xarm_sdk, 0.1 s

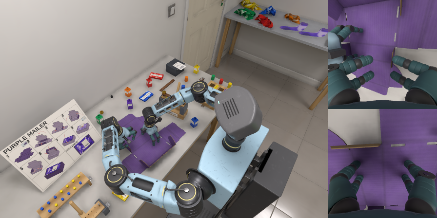R 508 -52 16, 0 0 -100, -99 16 0, 92, tips 19 -54 131, 19 54 131, -19 54 131, -19 -54 131. L 544 85 94, -15 -33 -93, 8 94 -34, 34, tips 19 25 111, 19 -24 111, -19 -24 111, -19 24 110. Base. Camera 2 480 1117, 40 -53 -75, -78 -63 2
right.set_servo_cartesian([507.6, -52.3, 16.0, 179.9, -0.1, -99.1])
right.set_gripper_position(703)
right.move_thumb(18.7, -54.4, 131.0)
right.move_index(18.6, 54.2, 131.4)
right.move_middle(-18.6, 54.3, 131.3)
right.move_ring(-18.6, -54.0, 131.0)
left.set_servo_cartesian([544.2, 84.7, 94.3, -159.8, -6.6, 172.7])
left.set_gripper_position(256)
left.move_thumb(18.6, 25.4, 110.8)
left.move_index(18.6, -24.4, 110.5)
left.move_middle(-18.6, -24.4, 110.5)
left.move_ring(-18.6, 24.3, 110.4)
base.move(0.0, 0.0, 0.0)

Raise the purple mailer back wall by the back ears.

right.set_servo_cartesian([507.3, -53.0, 8.9, 180.1, -0.1, -99.4])
right.set_gripper_position(697)
right.move_thumb(18.6, -54.3, 131.4)
right.move_index(18.6, 53.8, 131.9)
right.move_middle(-18.6, 51.0, 132.1)
right.move_ring(-18.6, -53.2, 131.2)
left.set_servo_cartesian([539.9, 100.1, 103.4, -178.1, -16.3, 173.3])
left.set_gripper_position(241)
left.move_thumb(18.6, 26.4, 110.8)
left.move_index(18.6, -26.4, 110.5)
left.move_middle(-18.6, -26.4, 110.5)
left.move_ring(-18.6, 26.3, 110.4)
